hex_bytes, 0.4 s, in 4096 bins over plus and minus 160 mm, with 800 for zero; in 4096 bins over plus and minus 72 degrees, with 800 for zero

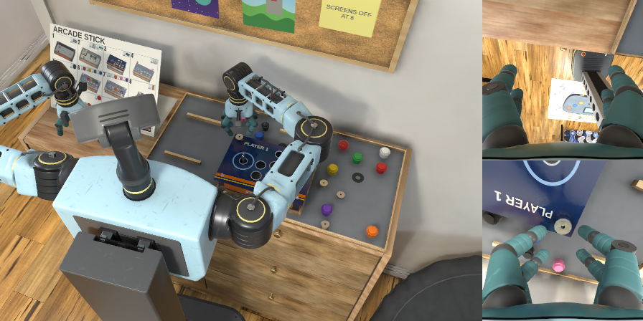R -21 1117 951, 0 100 1, -100 0 0, 39, tips 19 -28 131, 19 27 131, -19 28 131, -19 -27 131. L -491 1049 885, 0 100 0, 97 0 -24, 112, tips 19 66 131, 19 -66 131, -19 -66 131, -19 66 131. Base. Camera 1227, -1 81 59, 100 1 0

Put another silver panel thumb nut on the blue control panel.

9D16806FE8077FEA8BA748008008008008008008007F1800800800800915AFA80A7FF8065254FB8007387FF8008B68008008B580080074A800800800800
